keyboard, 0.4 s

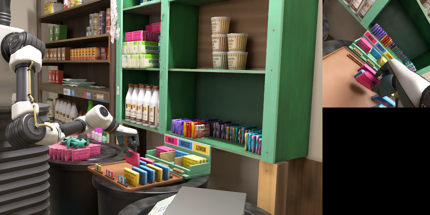R -115 350 1462, 28 96 6, 78 -26 58, 5, tips 15 32 124, 16 60 125, 7 44 68, -10 40 60, -21 40 55. Base. Camera 1087, 0 11 99, 100 -2 0

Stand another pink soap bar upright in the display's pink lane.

> d31 r24 w63 i2 l3 x5 middle 0 0 -3 ring 0 1 -1 little -1 1 -3
